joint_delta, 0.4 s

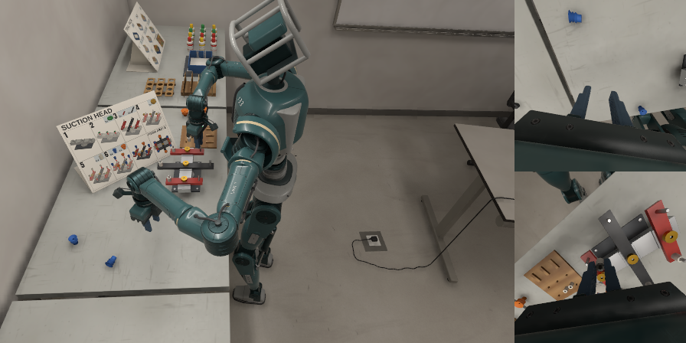R joints 74 25 -89 121 -106 93 102, 320 -41 1002, 0 0 -100, 11 99 0, 15. L joints 113 94 -118 122 -94 86 -160, 321 412 1040, 0 0 -100, -16 -99 0, 34. Torso joints 505. Base. Camera -84 974 1970, 9 -69 -72, -97 -21 7

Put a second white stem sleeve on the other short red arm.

R486299488397484518596496 B500500500
